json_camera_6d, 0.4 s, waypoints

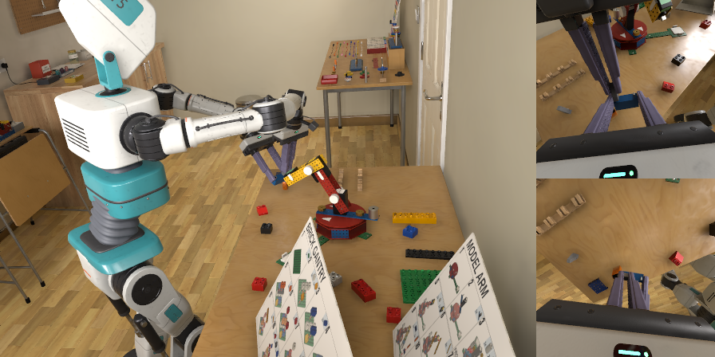R 65 -38 1739, -9 84 53, -73 31 -61, 10. L 37 -10 1752, 52 83 -21, -74 31 -60, 53. Base. Camera 1607, -10 -90 -42
{"right": {"position": [0.065, -0.038, 1.739], "rotation": [0.681, 0.438, -0.586, -0.727, 0.311, -0.612], "gripper": 0.010}, "left": {"position": [0.037, -0.010, 1.752], "rotation": [0.429, -0.461, -0.777, -0.740, 0.314, -0.595], "gripper": 0.053}, "base": [0.000, 0.000, 0.000]}

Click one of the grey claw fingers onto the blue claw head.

{"right": {"position": [0.062, -0.029, 1.747], "rotation": [0.681, 0.439, -0.586, -0.727, 0.311, -0.612], "gripper": 0.007}, "left": {"position": [0.038, -0.012, 1.750], "rotation": [0.424, -0.465, -0.778, -0.741, 0.316, -0.593], "gripper": 0.048}, "base": [0.000, 0.000, 0.000]}
